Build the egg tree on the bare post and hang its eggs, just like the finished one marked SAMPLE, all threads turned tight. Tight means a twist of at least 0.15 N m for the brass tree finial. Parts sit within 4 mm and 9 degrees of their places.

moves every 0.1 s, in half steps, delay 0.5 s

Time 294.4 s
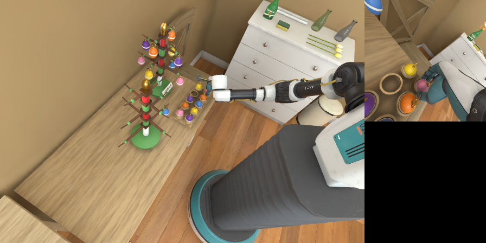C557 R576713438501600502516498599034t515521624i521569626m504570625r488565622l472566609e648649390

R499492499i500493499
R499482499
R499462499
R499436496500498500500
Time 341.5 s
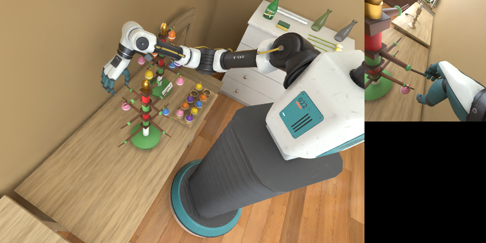C557 R464654380502600499433501426052t515514624i521581625m504581625r488581622l472583609e552632407

R511458482500500503500
R505480490
hold
hold
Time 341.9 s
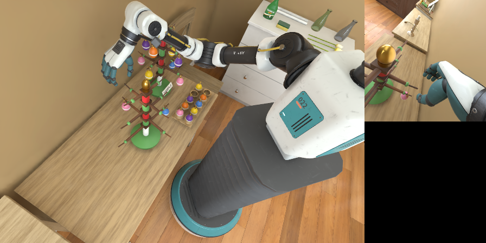C557 R468637374500600499433499426052t515514624i521581625m504581625r488581622l472583609e550629410

R501496499
hold
B499500497
B496502486
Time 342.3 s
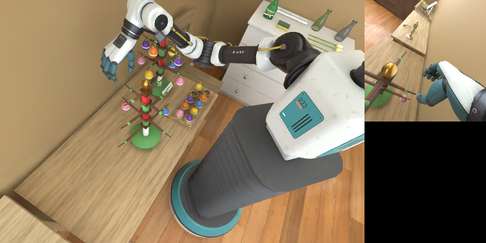C557 R469630371499600499432498426052t515514624i521581625m504581625r488581622l472583609e548627409

B492505472
B488509458
B485511447
B483513437
B481514430
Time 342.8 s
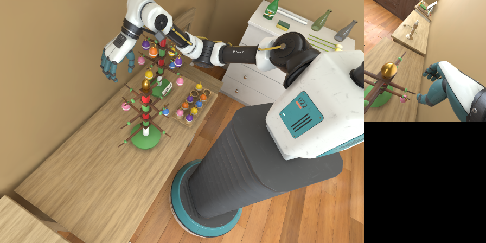C557 R469630372499600499432498427052t515514624i521581625m504581625r488581622l472583609e548627409

B480515426
B480515427
B481514430
B483513436
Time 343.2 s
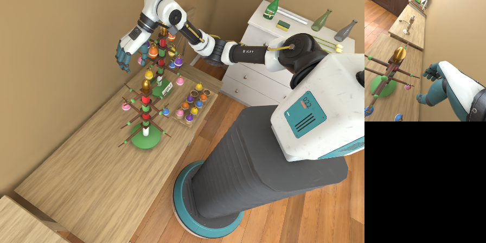C557 R482630386499600499424498435052t515514624i521581625m504581625r488581622l472583609e564627415

B486511445
B488509457
B492506470
B496503486
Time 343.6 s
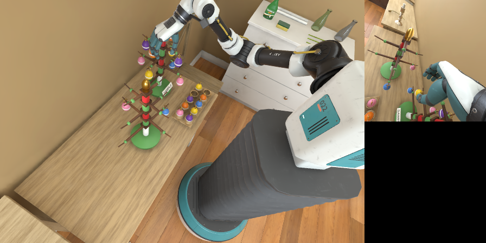C557 R512629410498600499411498455052t515514624i521581625m504581625r488581622l472583609e602627418

hold
hold
hold
hold
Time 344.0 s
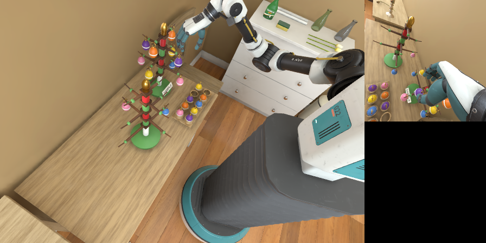C557 R533629421498600500405498468052t515514624i521581625m504581625r488581622l472583609e619627417

hold
hold
hold
hold
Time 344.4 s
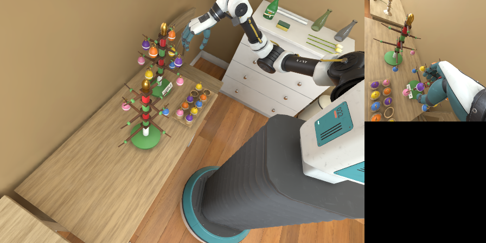C557 R536630423498600499404498470052t515514624i521581625m504581625r488581622l472583609e623627416

R503500503500504500500
R505506509497510500500
R509514519495518497500
R513522526492526497500
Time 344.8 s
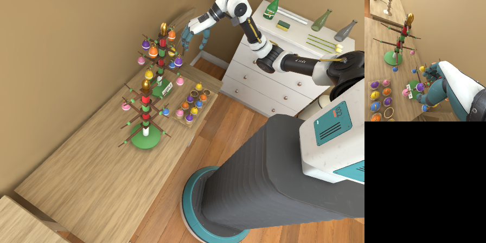C557 R536629423498600500405498470052t515514624i521581625m504581625r488581622l472583609e622627416

R515530532490532498500
R519536537490536498500
R519540537489536499500
R519544534489536499500
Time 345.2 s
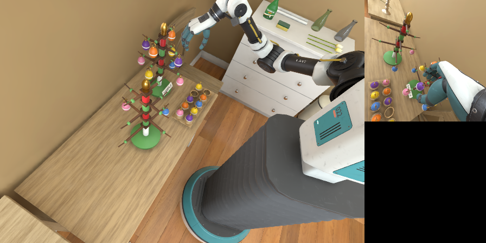C557 R537631424498600498403498475052t515514624i521581625m504581625r488581622l472583609e625626417

R519548531489538499500
R522550528489538499500
R523552525487538501500
R524556524489538502500
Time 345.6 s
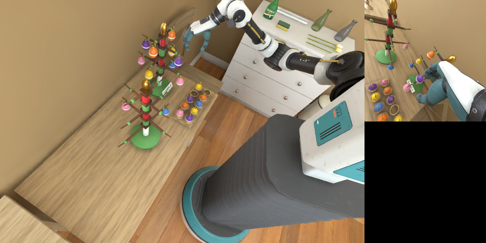C557 R539637430499600492400499494052t515514624i521581625m504581625r488581622l472583609e633625420

R524560521490538504500
R526562520490538504500
R527564516490536504500
R529566514488536505500
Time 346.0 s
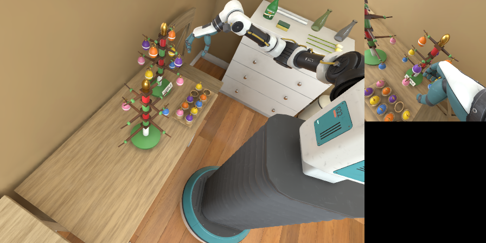C557 R543647437497599484402500520052t515514624i521581625m504581625r488581622l472583609e644622422

R530566513490538506500
R533562513490538506500
R536558511491538508500
R538556509492538509500
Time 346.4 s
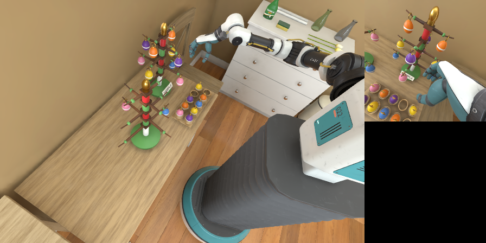C557 R548659441489597478411501545052t515514624i521581625m504581625r488581622l472583609e654620422

R541552507492538509500
R542550505492538509500
R544546504495538510500
R544544504497536511500
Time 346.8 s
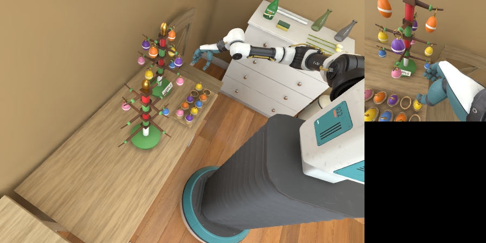C557 R555674445478594474428502569052t515514624i521581625m504581625r488581622l472583609e663623418

R542540503497534511500
R538534501497530511500
R527524500498524507500
R517514501498516504500
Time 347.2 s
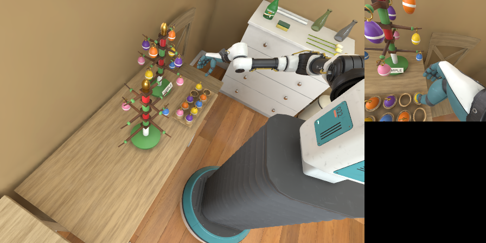C557 R563685447465591477448501586052t515514624i521581625m504581625r488581622l472583609e670627413

hold
hold
hold
hold
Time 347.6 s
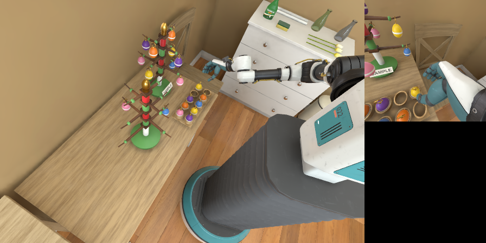C557 R570692447455588484467500594052t515514624i521581625m504581625r488581622l472583609e675630408

hold
R496498498
hold
hold
hold
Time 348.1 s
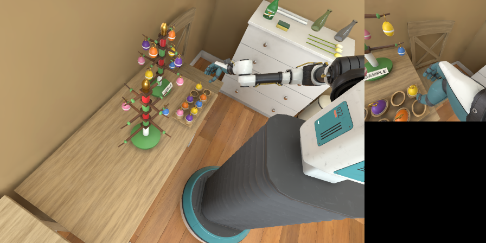C557 R572694448452587486474500596052t515514624i521581625m504581625r488581622l472583609e676632406

Rt500499500m500499500
Rt500494501i498506501m500489496r500495498l501499500
Rt500486501i496516501m500474482r500480489l502485499
Rt500479500i495521499m501467463r501462468l506464486
R497498497t501481498i496518497m502475459r502466452l506458464
Rm502489469r502482461l504474455
Rr500497477l501492469
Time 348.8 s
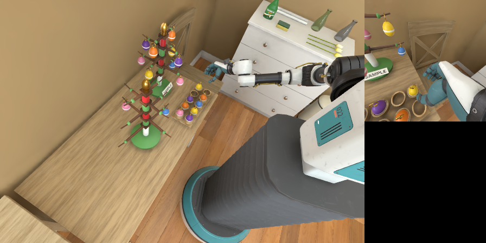C557 R572694448452587486474500596052t515513624i521581625m504581625r488581622l472583609e676632406

Rr500500492l500500485
Rt500499500m500500498r500501497l500500495
Rt499510501i499490502r501500498l500500497
Rt499511501i499488501
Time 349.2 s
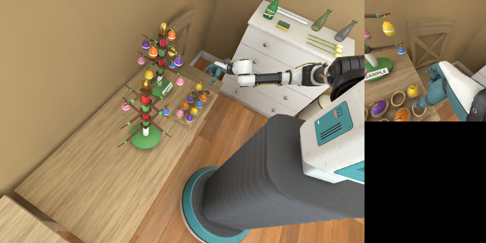C557 R572694448452587486473500596068t515491624i516604624m506544584r489540581l478541585e676632405

Rt500514501i500487501r500500499
Ri500489500
Ri500487500
Ri500488500
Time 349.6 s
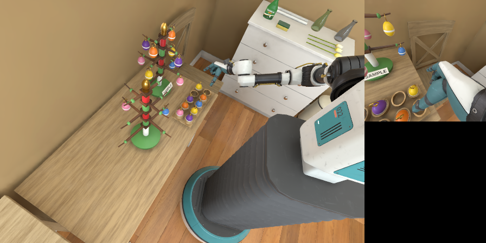C557 R572694448452587486473500596071t515488623i516606624m506543575r490540567l478538561e676632405

Rt500502498i500495500
Rt500508499i500497500
Rt500507500i500499500
Rt500503500i501494499m500500499r500500499l501500499
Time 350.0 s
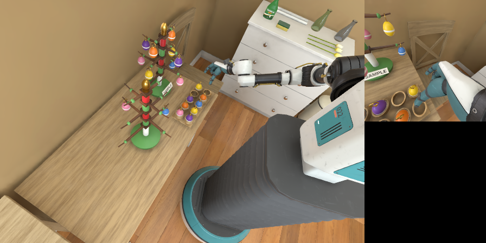C557 R572694448452587486473500596050t515502626i515590625m506543574r490540566l478539560e676632405

Rt500503500i500499500m500500499r500500501
Rt500504500i500501500m499500500r500500501
Rt499500500i500502500m500500501r500500501
Rt500504500i500496500m500500499r500500499
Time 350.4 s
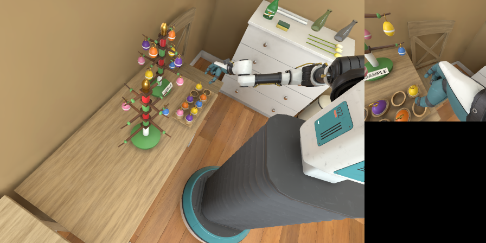C557 R572694448452587486473500596038t515509624i515580625m506543574r490540566l478539560e676632405

Rt500502500i500501500m501500500
hold
Ri500503500m500500501
hold
hold
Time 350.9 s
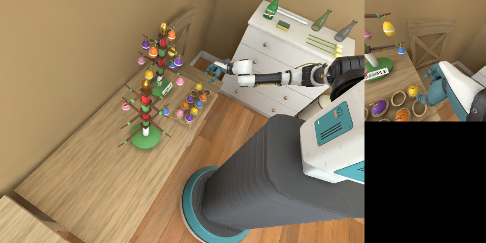C557 R572694448452587486473500596031t515514624i515576625m506543574r490540566l479539559e676632405

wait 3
R496510498
R490524495
R483546493
R476560492503500500500
R472566490
R469558490
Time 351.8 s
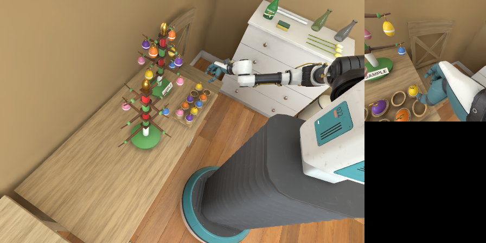C557 R572694448452587486473500596031t515515624i515579625m506543574r490540566l479539559e676632405

R474544491
R481528493500500500500
R490512495
hold
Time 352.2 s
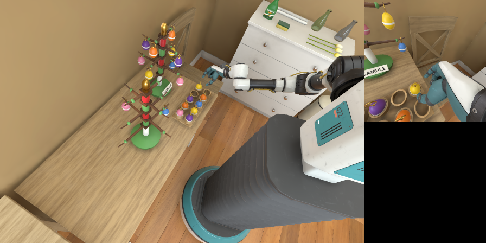C557 R568705447452587487473500596031t515515624i515579625m506543574r490540566l479539559e668646394

hold
hold
hold
Rt500505500i500495500
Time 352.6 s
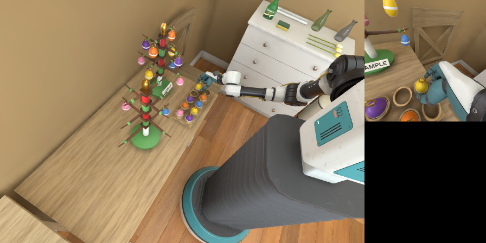C557 R564713446452587487473499596031t515515624i515579625m506543574r490540566l479539559e662651389

hold
Rt500505500i500495500
Rt500504500i500496500
Rt500504500i500496500
Rt500504500i500496500
Rt500504500i500496500
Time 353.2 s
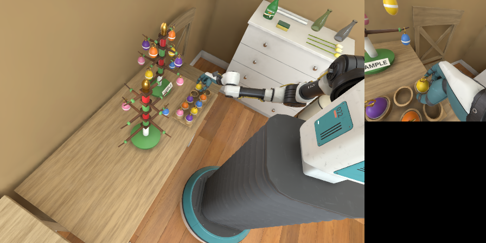C557 R564714446452587487473500596030t515516624i515578625m506543574r490540566l479539559e661651389

Rt500503499i500498499m500500499
Rt500504499i500496499m500500497r500501498l500501498
Rt500505499i500495499r500500497
R499496499m500500497r500500497l500500498
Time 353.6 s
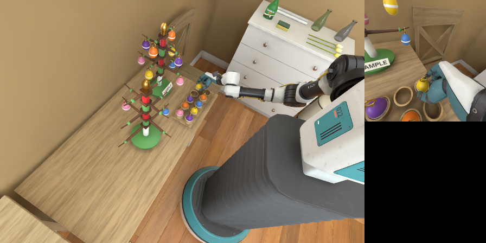C557 R564714446452587487473500596021t515521625i515572625m506543574r490540566l479539559e661651389

R497484497m500500497r500500497l500500498
R497468497
R497442497500498500500
R498424494500494500500
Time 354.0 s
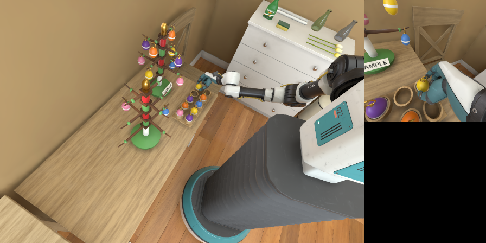C557 R564714446452587487473500596020t515522624i515571625m506544573r490541565l479539558e661651389

R493426483500488500500
R489444470500480500500
R483464459501470501500
R480476451501464501500
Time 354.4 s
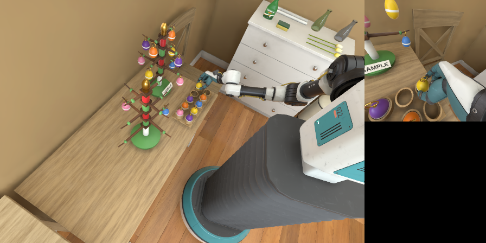C557 R563708445452587487473500596020t515522624i515571625m506544569r490540561l478540556e663649391

R475480445501460501500
R472480442500460500500
R470478439500458500500
R468474434499460499500
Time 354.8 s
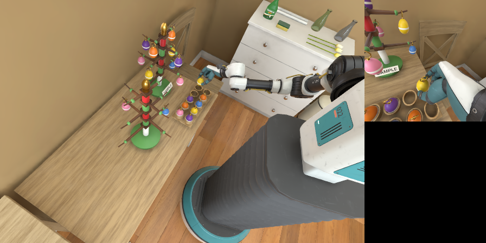C557 R562697441453587482464499593020t515522624i515571625m506543569r490540561l478540556e668644397

R463468428500458497500
R459466424499460496500
R452460422499458496500
R446458425499458496500
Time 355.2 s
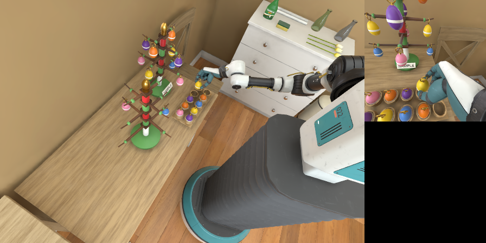C557 R557694430459586471440498580020t515522624i515571625m506543569r490540561l478540556e668642398

R439458431500458497500
R434462438499460499500
R430462445500460500500
R428464452500460500500
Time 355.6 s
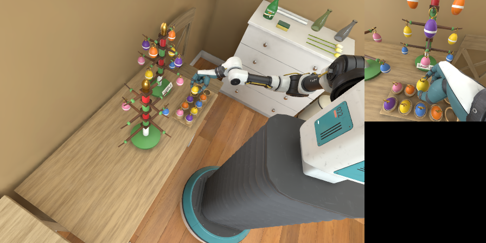C557 R550688415471587460420500560020t515522624i515571625m506543569r490540561l478540556e663644398

R426464456500458500500
R426466459500460503500
R430468463500462503500
R437472468500466503500
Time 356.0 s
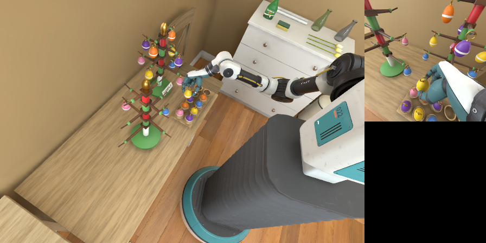C557 R538680402485587453406502534020t515522624i515571625m506543569r490540561l478540556e647650394

R453476477500476503500
R470484484500484503500
R488490492
hold
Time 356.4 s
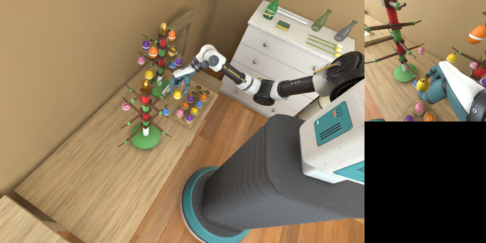C557 R522673393499587451400501503020t515522624i515571625m506543569r490540561l478540556e618650387

hold
hold
hold
R503498497
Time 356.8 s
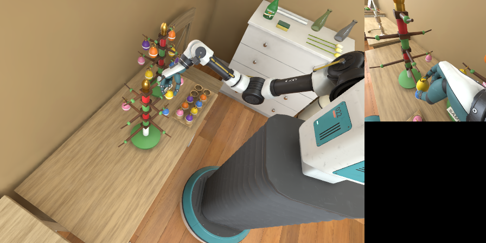C557 R514670390504587451400499490020t515522624i515571625m506543569r490540561l478540556e608647385

R504498496
hold
hold
Rt499505499m500500499r500501499l500501499
hold
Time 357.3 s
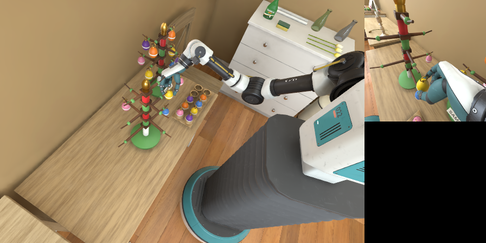C557 R514670390504587451400499490020t515522624i515571625m506543569r490540561l478540556e607647385

hold
hold
hold
hold
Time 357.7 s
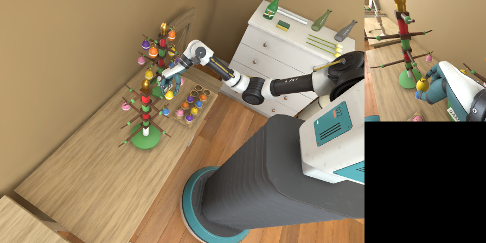C557 R515670390504587451400499490020t515522624i515571625m506543569r490540561l478540556e608647385

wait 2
R497496487
R493496477
R486498469
R481500469
R479502470
R482502473
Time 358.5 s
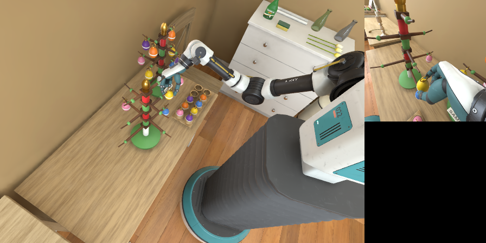C557 R515670390504587451400499490019t514523624i515571625m506543568r490541560l478541555e608647385

R488506481
R495508488
R500506494t502504499
hold
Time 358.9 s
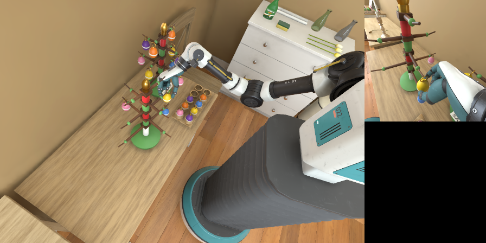C557 R511671384504587451400499490019t514523624i515571625m506543568r490541560l478541555e604647379

hold
R501500499t499502500i500498500
Rt499500500i500501500
Rt499498500i500502500
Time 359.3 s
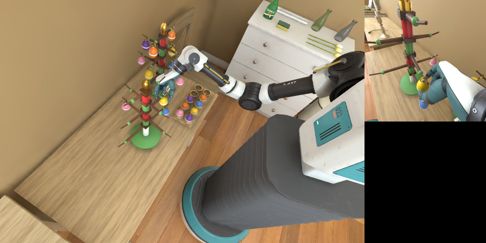C557 R509672381504587451400499490019t514523624i515571625m506543568r490541560l478541555e602647377

Rt499496500i500504500
R501494507t500491500i500508500m500500502r500500501l500500501
R499488520t500493500m500500504r500499503l500500502
R496482535m500500504r500499504
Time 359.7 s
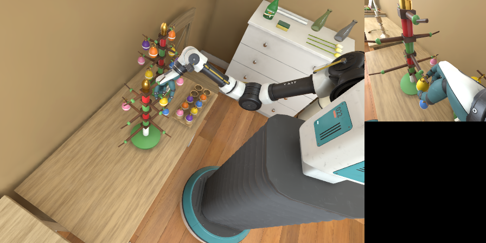C557 R509673381504587451400499490020t516522624i515571625m506543568r490541560l478541555e602648377

R499480547m500500504r500499503l500500502
R507476542500504500500r500500502
R524476530501510499500r500500502l500500501
R546476515503520500500l501499502
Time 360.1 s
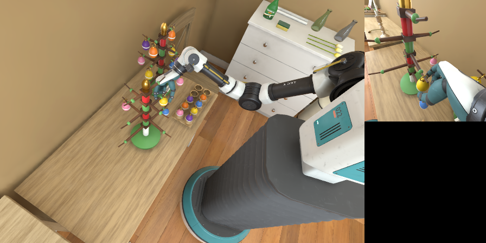C557 R509673382504587451400499490029t515516624i515577625m506543569r490541561l478541555e602647378

R566476505504530499500
R581478503504536499500
R585480505504538499500
R584488511503538500500
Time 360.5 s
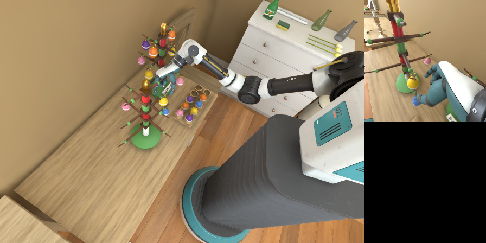C557 R509670390504587451400499491033t515513624i515580625m506543574r490540564l478540557e601644384

R580494515501538499500
R577504520500538497500
R575512524499538499500
R572524533499538499500
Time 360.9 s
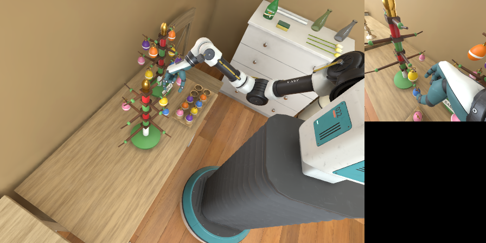C557 R520666393495588453400500510033t515513624i515580625m506543574r490540566l479539559e617650387

R570536540497538500500
R565548546496538501500
R562556549497538503500
R561560550497538503500
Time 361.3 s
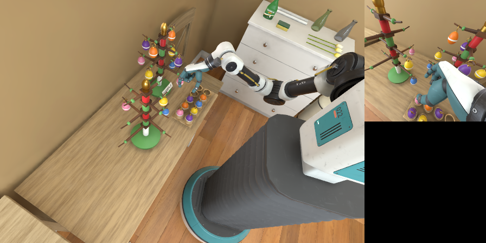C557 R536665396483589457407500536033t515513624i515580625m506543574r490540566l479539559e640652391

R558560550497538503500
R557560549499540501500
R557558546500540500500
R557556543500540500500
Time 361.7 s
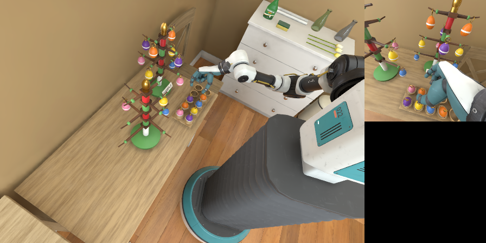C557 R552673406471588462422501562033t515513624i515580625m506543574r490540566l479539559e667642399

R553554541500538500500
R549550537501536501500
R542542532501532501500
R530530522501524499500
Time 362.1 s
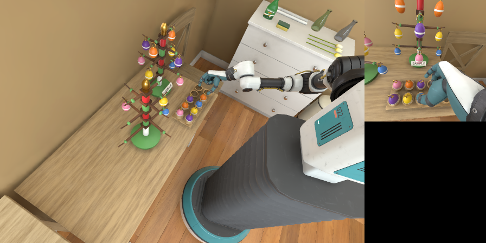C557 R562684415461587469439501579033t515513624i515580625m506543574r490540566l479539559e676638399

R518518514501516499500
R507506505
hold
hold
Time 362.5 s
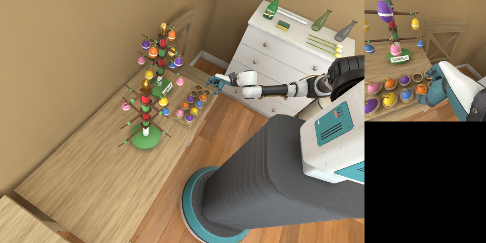C557 R573695424454586480462501592033t515513624i515580625m506543574r490540566l479539559e683639393

hold
hold
hold
R494498500
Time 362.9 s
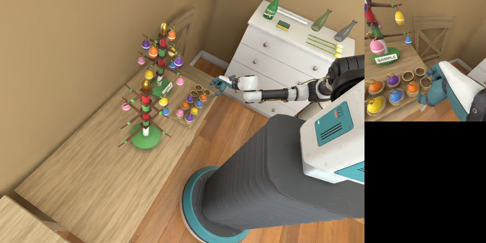C557 R578700428452587487473500596033t515513624i515580625m506543574r490540566l479539559e684640390

hold
hold
hold
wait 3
R492506497
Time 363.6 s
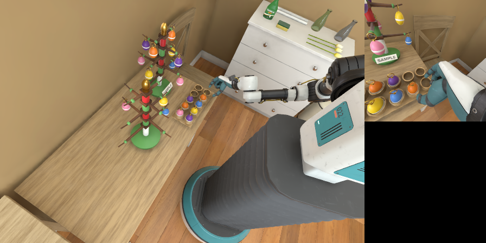C557 R578700428452587487473500596033t515513624i515580625m506543574r490540566l479539559e684640390

R485516495
R475530493
R471542491
R468546491
R469542490
R476532492
R483520493
R492508497
